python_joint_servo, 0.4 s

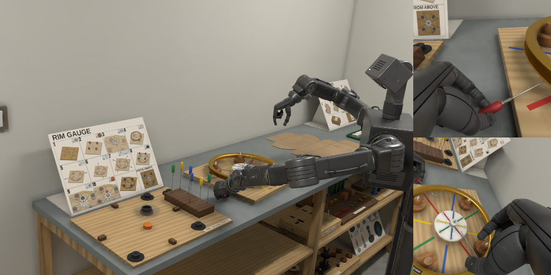R joints 98 74 -75 124 87 -72 37, 460 -236 252, -1 11 -99, 95 30 2, 15, tips 12 20 104, 12 59 106, 5 36 62, -8 34 55, -18 33 50. L joints 84 36 -111 81 80 -15 61, 623 76 14, -5 -59 -81, -100 9 0, 1, tips 12 -28 104, 13 -48 105, 6 -37 59, -8 -34 53, -17 -33 48. Torso joints 713. Base. Camera 325 1698 787, 22 -92 -31, -97 -25 7
right.servo_j([1.702, 1.296, -1.315, 2.168, 1.517, -1.256, 0.650])
right.gripper.move(0.015)
right.move_thumb(0.012, 0.020, 0.104)
right.move_index(0.012, 0.059, 0.106)
right.move_middle(0.005, 0.036, 0.062)
right.move_ring(-0.008, 0.034, 0.055)
right.move_little(-0.018, 0.033, 0.050)
left.servo_j([1.465, 0.629, -1.941, 1.416, 1.392, -0.258, 1.064])
left.gripper.move(0.001)
left.move_thumb(0.012, -0.028, 0.104)
left.move_index(0.013, -0.048, 0.105)
left.move_middle(0.006, -0.037, 0.059)
left.move_ring(-0.008, -0.034, 0.053)
left.move_little(-0.017, -0.033, 0.048)
torso.move(0.713)
base.move(0.000, 0.000, 0.000)

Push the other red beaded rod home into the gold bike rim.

right.servo_j([1.701, 1.296, -1.315, 2.169, 1.516, -1.255, 0.650])
right.move_thumb(0.012, 0.019, 0.104)
right.move_index(0.012, 0.059, 0.105)
right.move_middle(0.005, 0.037, 0.062)
right.move_little(-0.017, 0.033, 0.049)
left.gripper.move(0.000)
left.move_thumb(0.014, -0.041, 0.100)
left.move_index(0.015, -0.037, 0.101)
left.move_middle(0.006, -0.037, 0.054)
left.move_ring(-0.008, -0.034, 0.049)
left.move_little(-0.017, -0.033, 0.045)
